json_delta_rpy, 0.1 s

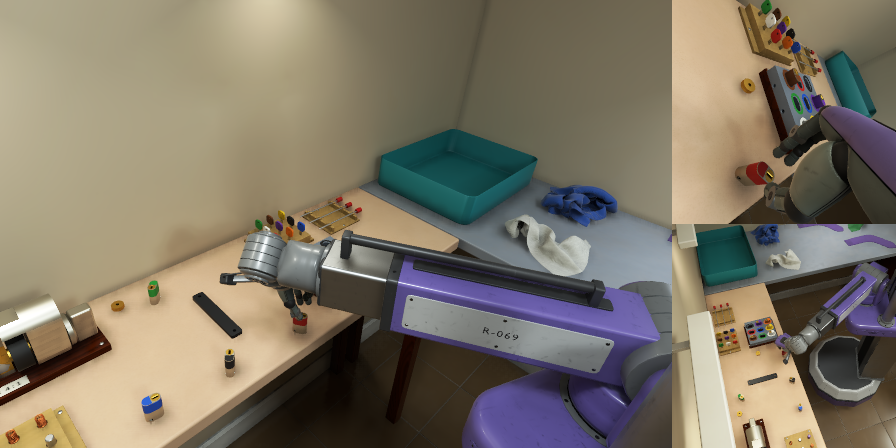R 474 340 67, -14 -22 -96, 83 -56 1, 28, tips 14 26 122, 24 69 123, 6 69 123, -8 31 78, -18 32 70. Base. Camera -135 577 684, 76 -37 -54, -39 -92 8

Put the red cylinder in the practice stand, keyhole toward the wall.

{"arm": {"position": {"x": -0.3, "y": 0.1, "z": -0.3}}}
